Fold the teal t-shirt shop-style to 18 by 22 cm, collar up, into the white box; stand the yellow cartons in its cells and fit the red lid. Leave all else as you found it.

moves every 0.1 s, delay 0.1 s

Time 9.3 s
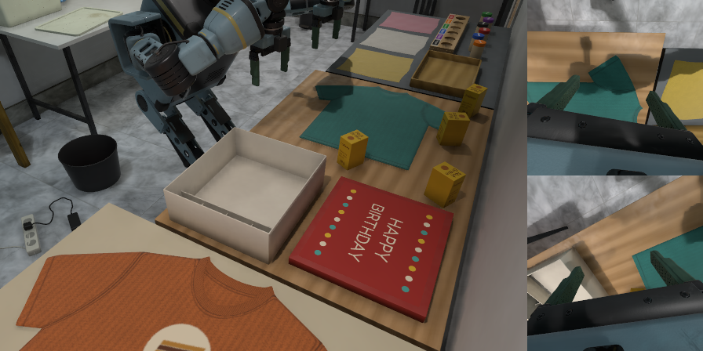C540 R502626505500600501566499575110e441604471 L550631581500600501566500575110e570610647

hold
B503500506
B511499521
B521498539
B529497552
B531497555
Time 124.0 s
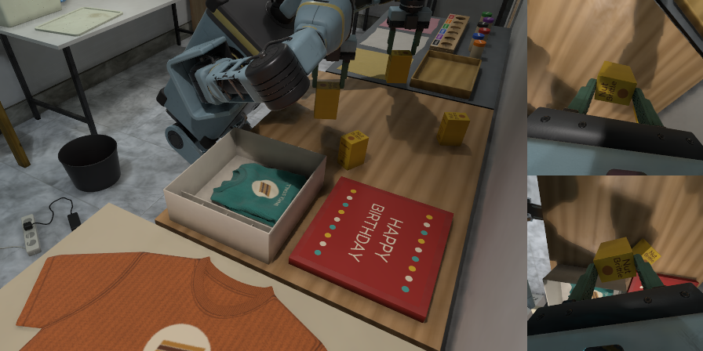C540 R540623486500600500600500492060e504584420 L602623538500600500600500492060e604592612

B499495496
L499500499 B498490491
B498486487
B498482485
B497478482
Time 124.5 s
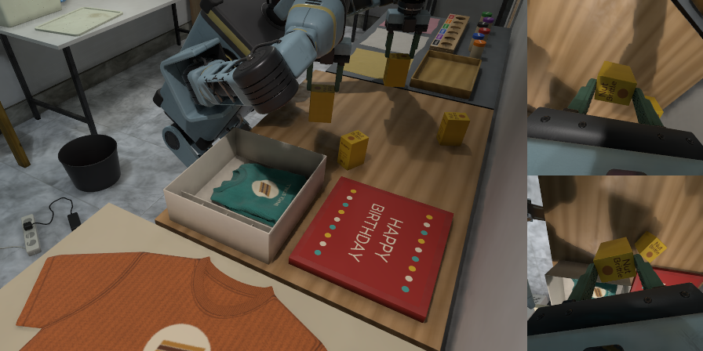C540 R534623479500600500599500489060e496584414 L598623529500600500599500489060e602592602

B496475478
B495471475
B495469473
B495466471
B494465470
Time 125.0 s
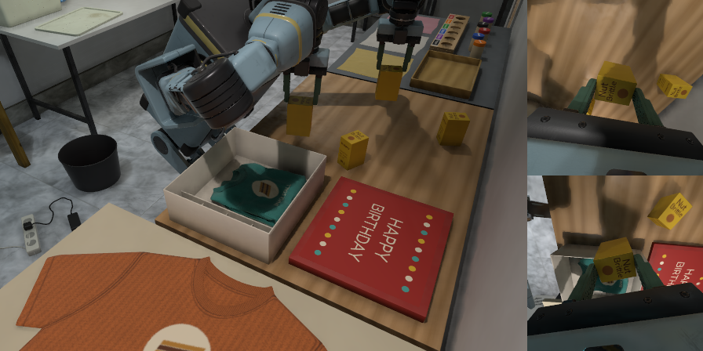C540 R517623462500600500598500479060e472584400 L585623505500600500598500479060e596592578

B494464469
B494463468
B494462467
B494463468
B494464468
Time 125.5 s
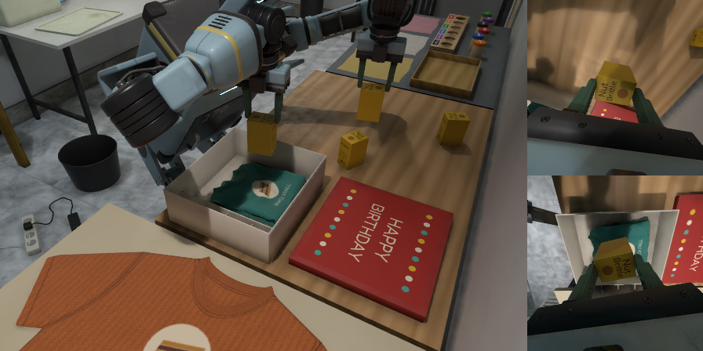C540 R492623441500600500595500467060e441584386 L565623476500600500595500468060e585592547

R501499501 B494465469
B494466471
B495468473
B495470475
B496474477
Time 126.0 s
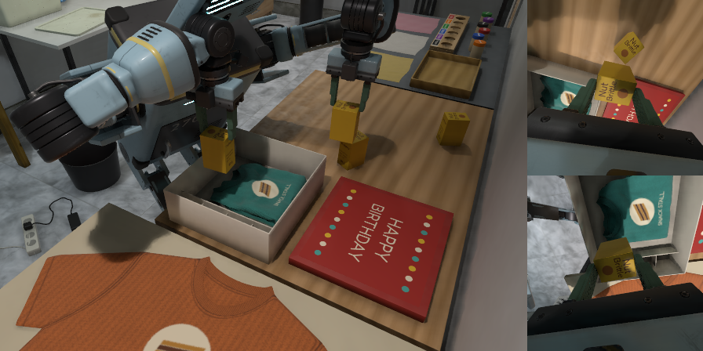C540 R468623427500600500591500457060e411584377 L545623454500600500591500458060e572592522

B496477480
B497481483
B498485487
B499489491
B499493494
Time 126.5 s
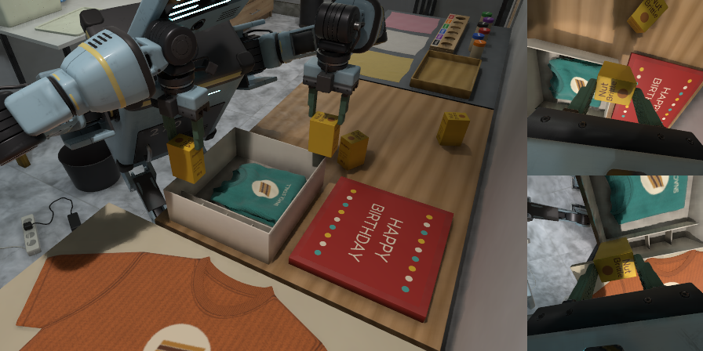C540 R455623420500600500588500452060e395584374 L533623442500600500588500452060e564592508

hold
hold
hold
R500500500
hold
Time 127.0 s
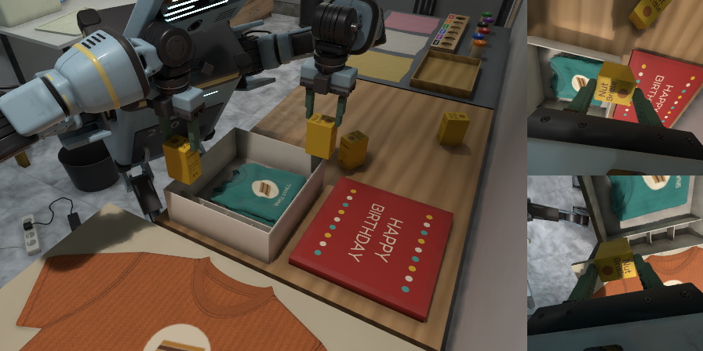C540 R454623419500600500588500452060e394584374 L532623441500600500588500452060e564592508

hold
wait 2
R500501498
R500502496
R500503494
R499505493
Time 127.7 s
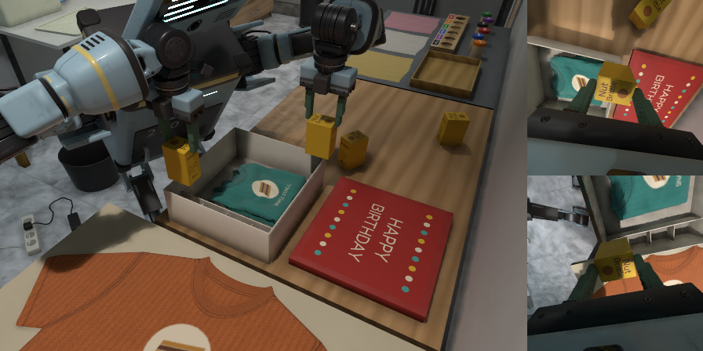C540 R454623418500600500588500452060e393585373 L532623441500600500588500452060e564592508

R499507493
R499508494
R499510497
R499513498
R499514499
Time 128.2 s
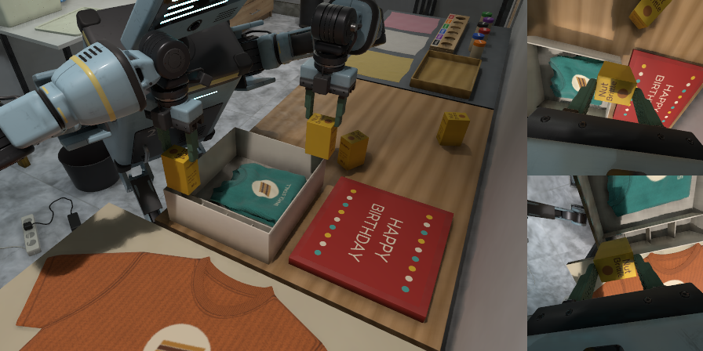C540 R454628415500600500588500452060e392589371 L532623441500600500588500452060e564592508

R499514500
R499513500
R499511500
R499509499
R499508499
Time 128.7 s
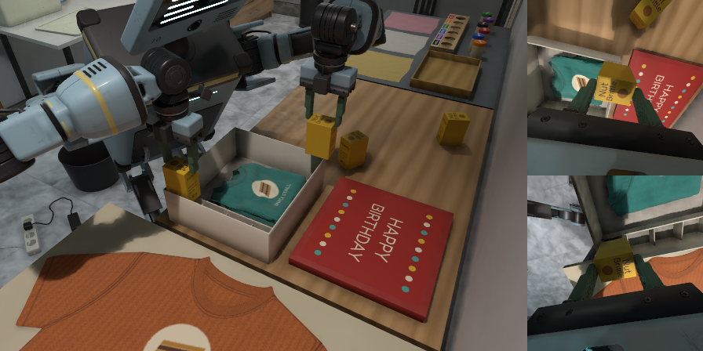C540 R453635415500600500588500452060e391592370 L532623441500600500588500452060e564592508

R500506500
R500503500
R500501500
hold
R500500500
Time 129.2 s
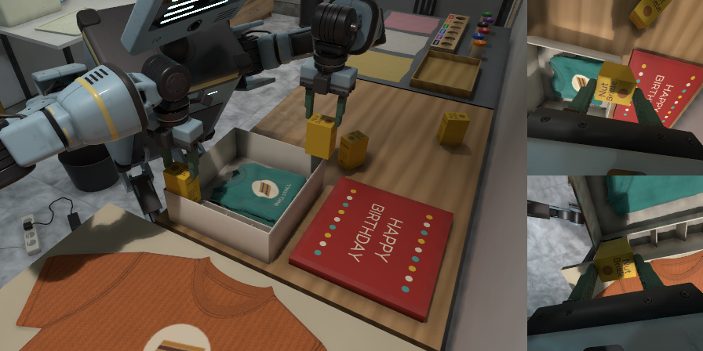C540 R453638415500600500588500452060e391594370 L532623441500600500588500452060e564592508

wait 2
R500501500
R500503500
R499505500499500500500e498498500
R499505500
R500505500
R500506500
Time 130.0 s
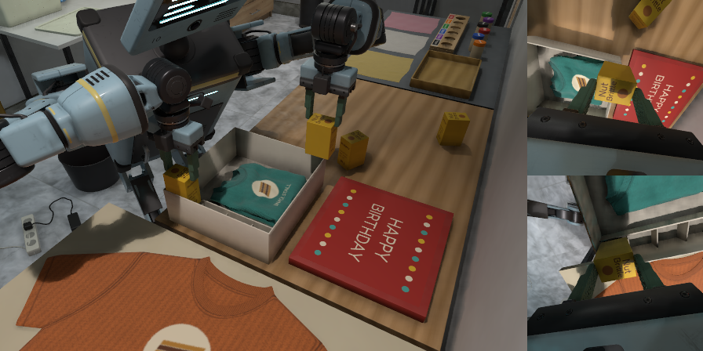C540 R453640415500600499588500452060e391594370 L532623441500600500588500452060e564592508

R500506499
R500505500
R500505500
R500505500
R500506500
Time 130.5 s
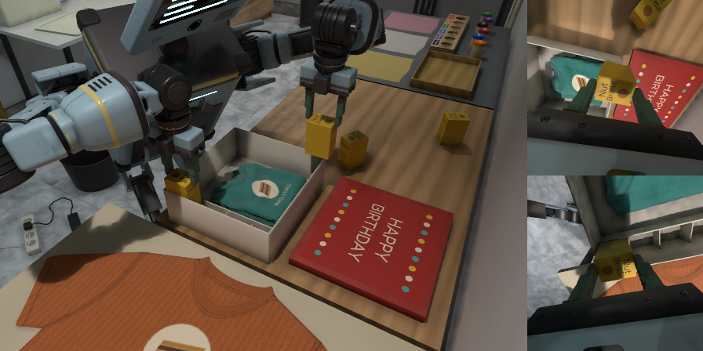C540 R453643415500600499588500452060e391596369 L532623441500600500588500452060e564592508

R500506500
R500505500
R500505500
R500505500
R500505500
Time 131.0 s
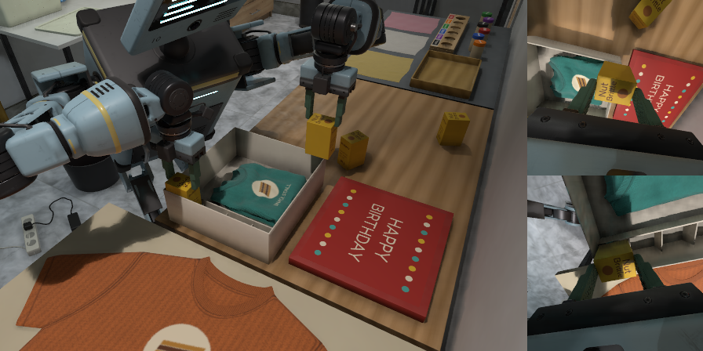C540 R453646415500600499588500452060e391597369 L532623441500600500588500452060e564592508

R500504500
R500503500
R500502500
hold
hold
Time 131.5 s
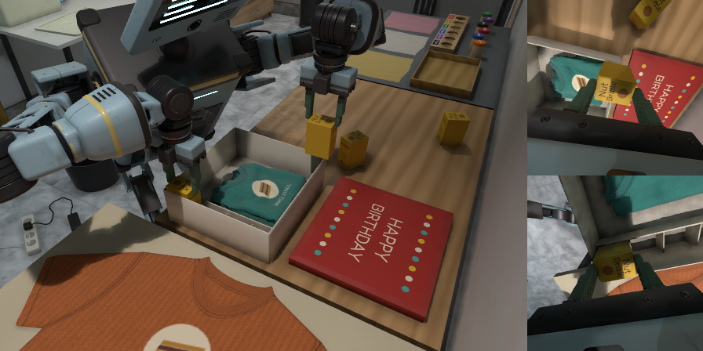C540 R453648415500600500588500452060e391598368 L532623441500600500588500452060e564592508

R500500500
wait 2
R500500500500500499508
hold
R499500500500500500500
hold
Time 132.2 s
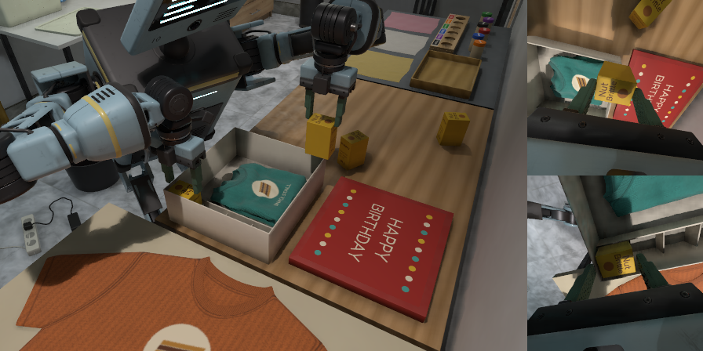C540 R453648415500600500588499452068e391598368 L532623441500600500588500452060e564592508

R500500500
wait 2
R500494500
R500487499500500500503 L499500499
R500483499 L497499499
R501484498501501500500 L496499498
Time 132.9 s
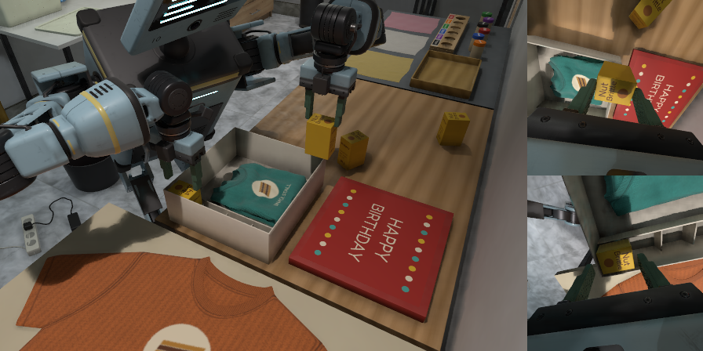C540 R453643415500600500588499452071e391596369 L531623441500600500588500452060e564592507

R501488492501502500500 L491500495
R501492484500503500505 L485500491
R502495476500504500500e489499500 L476500486
R503496468500505500504e486499500 L471499483
R503497465500505500500e489504499 L469500482
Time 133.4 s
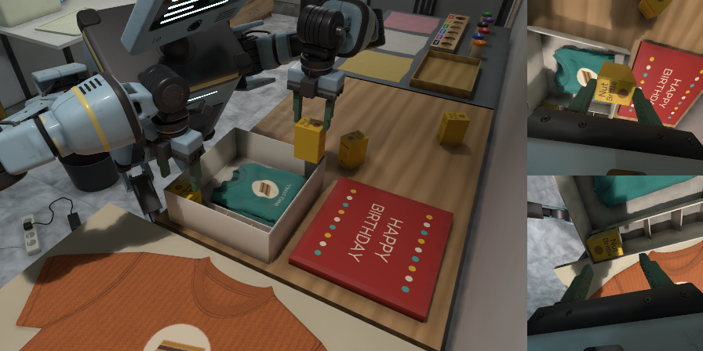C540 R454639404500600500584500446080e386595369 L522623435500600500588500452060e561590498

R505498463500506500503e493505499 L468500482
R507500463500506500500 L468500482
R509502463500506500504 L469500483
R512503459499507500500 L468500483
R514504456499507500504 L466500482e479492473
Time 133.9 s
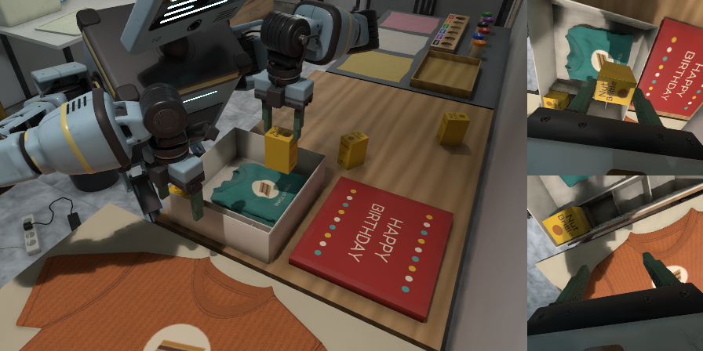C540 R459639384500600500578500437087e384599368 L504623426500600500588500452060e552587483

R515505454500508500500 L465500481e476490473
R516506453500508500503 L465501481500500500500
R518507453499508500500 L465501482
R518508454499508500503e520502501 L466501483
R517507457499508499500e521500502 L469500484
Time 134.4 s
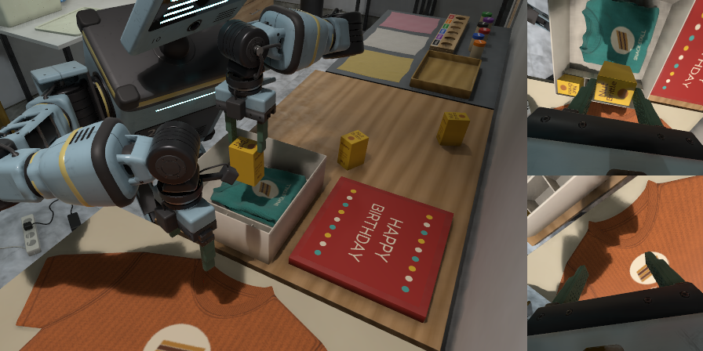C540 R467643358499600501567501426097e392601368 L485623415500600500588500452060e539583469

R516506461499507499500 L471501485
R514506466499506500500 L474502487
R513504472499505499503 L478501488
R509503480499503499500 L483501491e485497491
R506502487500502500500 L488502494
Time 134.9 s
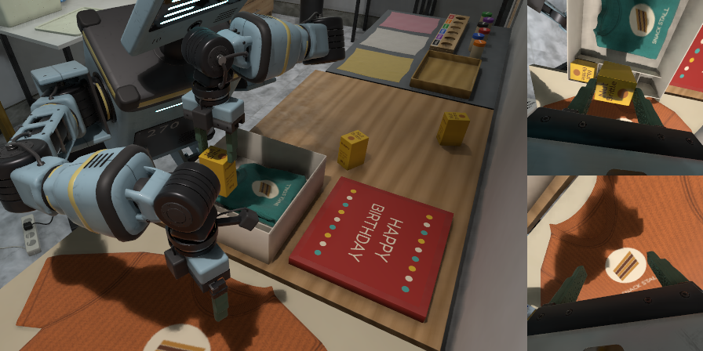C540 R474646341500600500559500420100e403602370 L472624409500600500588500452060e528582461

R503501494 L492505497
L495509498
L497512498
L497515498
L498517498
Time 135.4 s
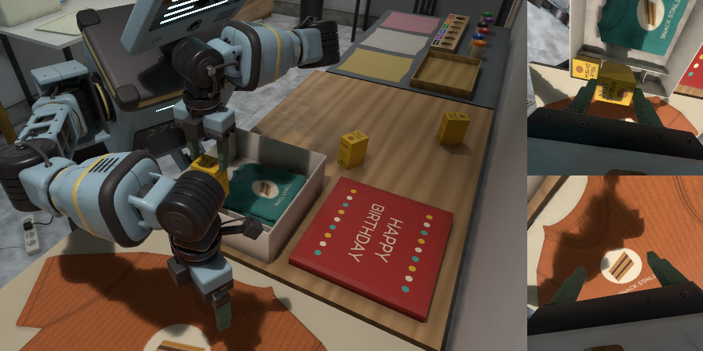C540 R475646340500600501559501419100e405602370 L469629407500600500588500452060e526585458

L498516499
L499513500
L499509500
hold
L500501500
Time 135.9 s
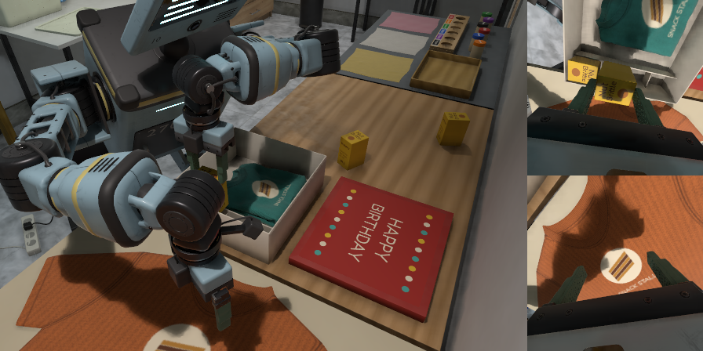C540 R475646340500600500559501419100e405602370 L469635407500600500588500452060e527588457

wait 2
L499500499
hold
L498501498
L497502497501500500500
L496503497
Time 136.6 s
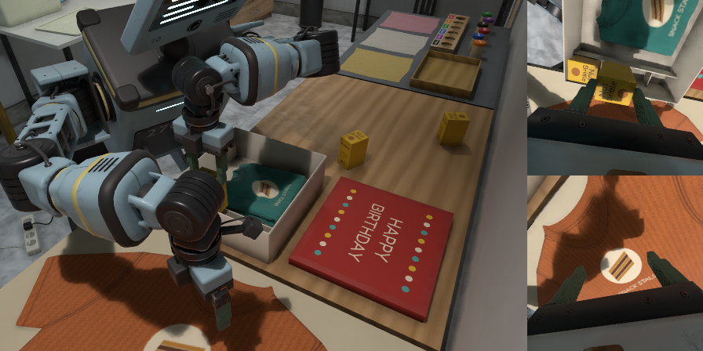C540 R475646340500600500559501419100e405602370 L468636406500600500588500452060e526588456

L496504498
L498504499e499499500
L499505499e500498501
L500505500e502501501
L500505500
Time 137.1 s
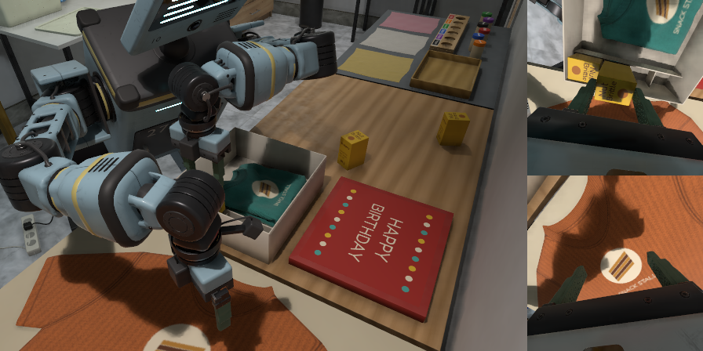C540 R475646340500600500559501419100e405602370 L467638405500600500588500452060e525589456

L500505500
L500506500
L500506500
L500505499
L500505500
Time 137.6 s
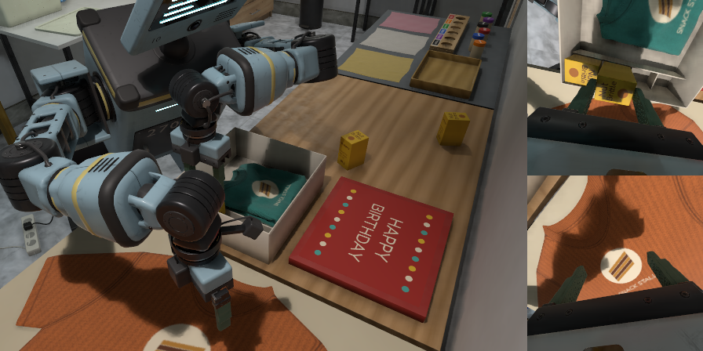C540 R475646340500600501559501419100e405602370 L467641405500600500588500452060e525590455

L500506500
L500506500
L500505500
L500505500
L500505500
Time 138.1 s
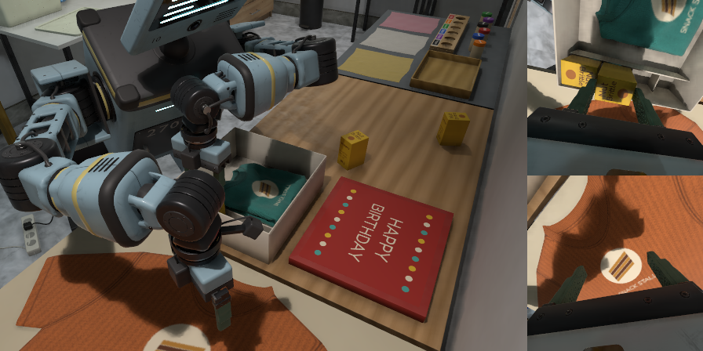C540 R475646340500600501559501419100e405602370 L467645405500600500588500452060e526592455

L500505500
L500506500
L500506500
L501505500
L500504500
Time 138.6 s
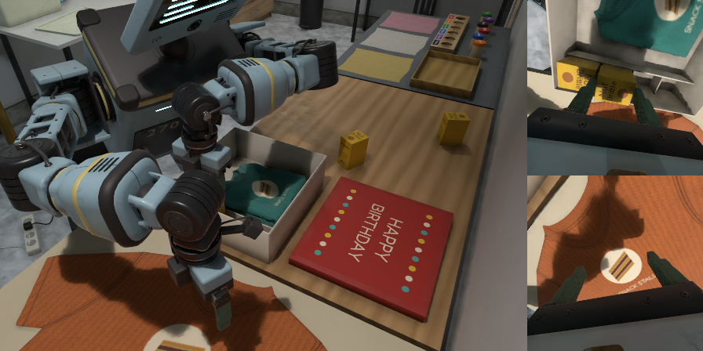C540 R475646340500600501559501419100e405602370 L467648405500600500587500452060e526594455

L500504500
hold
L500501500
hold
hold
L500500500500500500508
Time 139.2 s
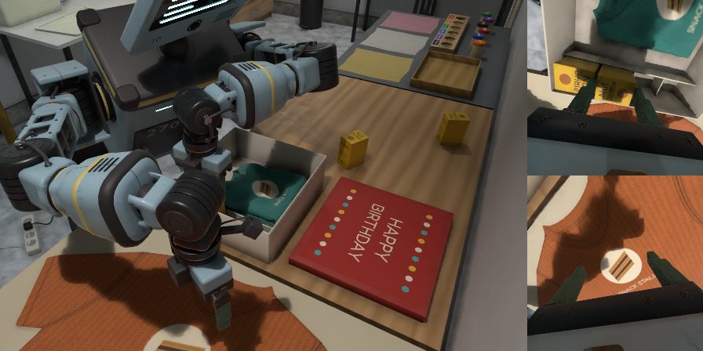C540 R475646340500600501559501419100e405602370 L467649405500600500588500452060e526595454

hold
hold
hold
L501495501
L501489501
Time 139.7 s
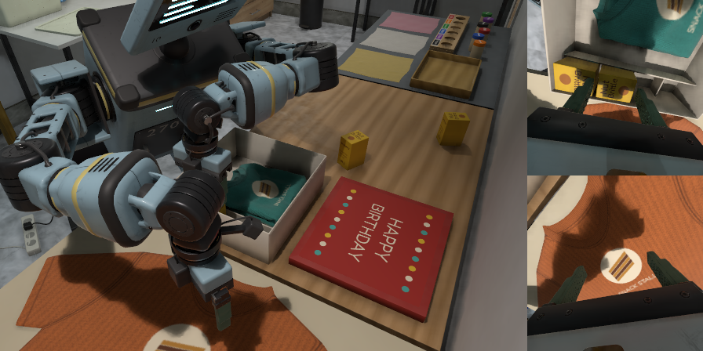C540 R475646340500600501559501419100e405602370 L467649405500600500588500452068e526594455

L502485502500499500503e501488505
L504484504500498500504e502487506
L509488507500496500500e509494508
L516492512500493500500e516496512
L525495518500490500500e523495518
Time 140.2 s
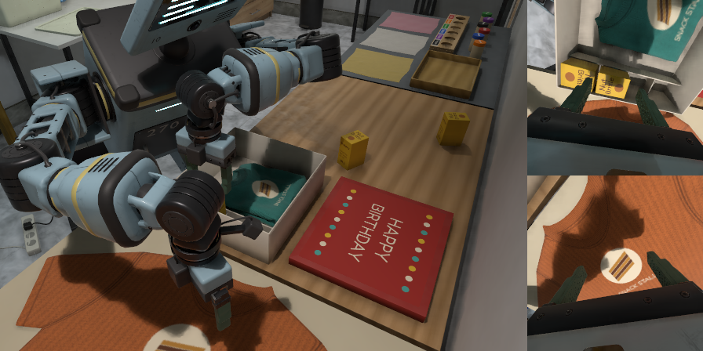C540 R475646340500600501559501419100e405602370 L471642409500600500590500457072e530590458

L532496522500487500504
L535497525500485500500
L536498525500486500500
L536499525500487500500
L535500524501487500500e526498533
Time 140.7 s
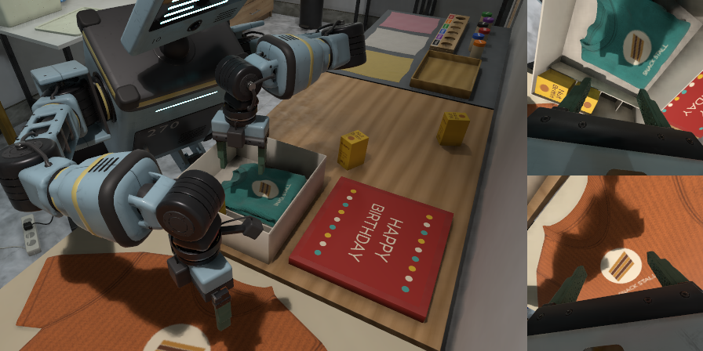C540 R475646340500600500559501419100e405602370 L490640422500600499598500482076e547589474

L537500525501487500500
L539500526500487500503
L541501527500486500500
L542501528501486500500e521505543
L543501528501486500500e519504547
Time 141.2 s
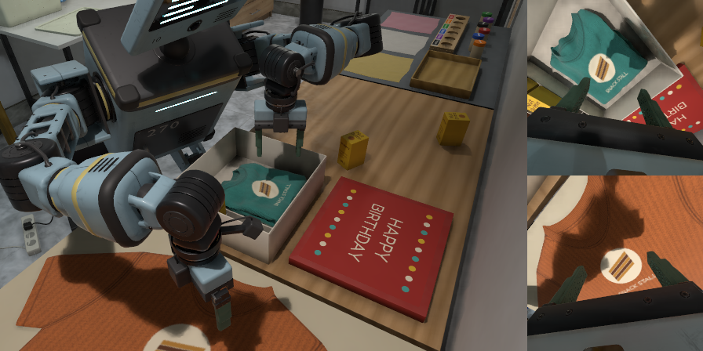C540 R475646340500600501559501419100e405602370 L511641436500600500600500507079e560591496

L543500528500486500500
L542501528500487499500
L541502527501488499500
L540502526501488500500
L537502524500488500500
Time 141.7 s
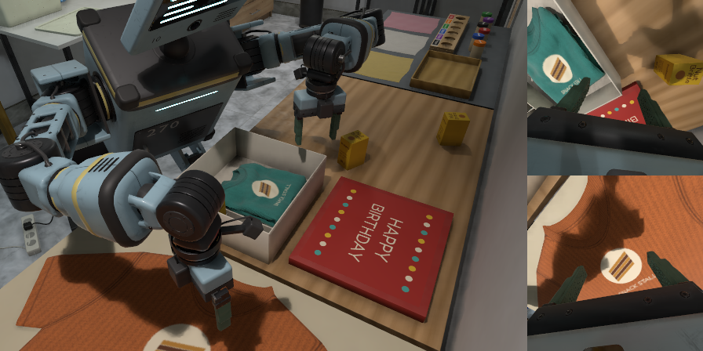C540 R475646340500600501559501419100e405602370 L534641451500600500595500532079e567597521

L534501523500489500500e501507535
L531501521500491500500
R500500500 L528501518500492500500
L524503515500493500500
L521505514500494499500
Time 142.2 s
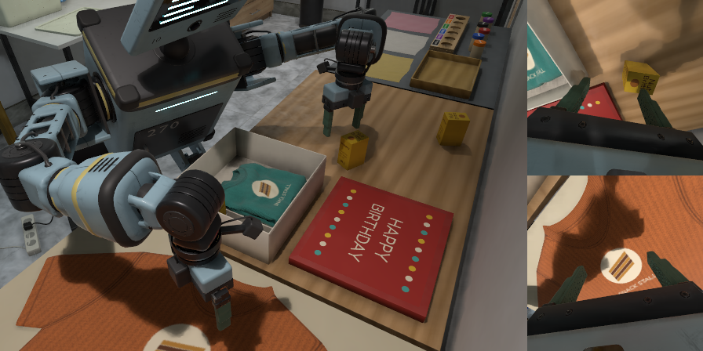C540 R475646340500600500559501419100e405602370 L550642462499600500588501547079e567602537

L518506512500495499500
L514506510501496500500
L510506507501497500500
L506504503
hold
